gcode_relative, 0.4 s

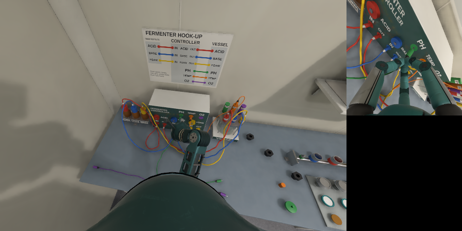R 521 -43 201, 81 -2 -59, 18 -94 28, 0, tips 0 -7 153, 5 3 153, -6 4 153. Base. Camera 105 -1 815, 61 -1 -79, -1 -100 0

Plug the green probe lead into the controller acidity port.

G91 G1 X9.0 Y-4.2 Z-6.7 A0.0 B0.0 C0.0 S4.5
